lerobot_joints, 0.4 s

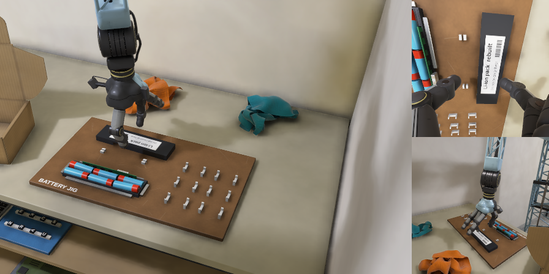R joints 10 83 0 89 -33 5 31, 674 -116 86, 6 -5 -100, 99 -14 6, 71, tips 0 -48 176, 30 125 157, 0 46 178, -30 124 157. Torso joints 933. Camera -275 -498 839, 78 14 -61, 21 -98 4
{"j1.pos": 10.1, "j2.pos": 82.9, "j3.pos": 0.5, "j4.pos": 89.2, "j5.pos": -33.0, "j6.pos": 5.1, "j7.pos": 30.9, "grip.pos": 46, "thumb_x.pos": 0.0, "thumb_y.pos": -48.0, "thumb_z.pos": 175.6, "index_x.pos": 30.3, "index_y.pos": 124.6, "index_z.pos": 157.0, "middle_x.pos": 0.0, "middle_y.pos": 46.0, "middle_z.pos": 178.1, "ring_x.pos": -30.3, "ring_y.pos": 124.5, "ring_z.pos": 157.2, "t1.pos": 933.2}

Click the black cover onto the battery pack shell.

{"j1.pos": 16.3, "j2.pos": 86.5, "j3.pos": 8.4, "j4.pos": 80.3, "j5.pos": -33.9, "j6.pos": 15.1, "j7.pos": 25.8, "grip.pos": 47, "thumb_x.pos": 0.0, "thumb_y.pos": -48.3, "thumb_z.pos": 175.7, "index_x.pos": 30.3, "index_y.pos": 123.9, "index_z.pos": 157.6, "middle_x.pos": 0.0, "middle_y.pos": 46.4, "middle_z.pos": 178.1, "ring_x.pos": -30.3, "ring_y.pos": 124.6, "ring_z.pos": 157.5, "t1.pos": 933.4}
